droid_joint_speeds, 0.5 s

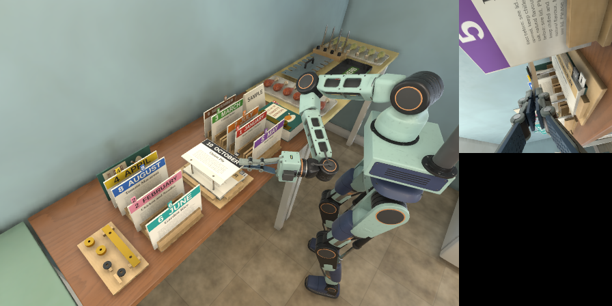R joints 30 107 45 133 138 100 18, 477 231 83, 96 28 1, 1 0 -100, 3. Torso joints 430. Base. Camera 317 851 744, 24 -68 -69, -94 -35 2

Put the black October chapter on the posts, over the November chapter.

[-0.02, 0.02, -0.03, -0.05, 0.13, -0.04, -0.09, 1.00, 0.000, 0.000, 0.000, 0.000]
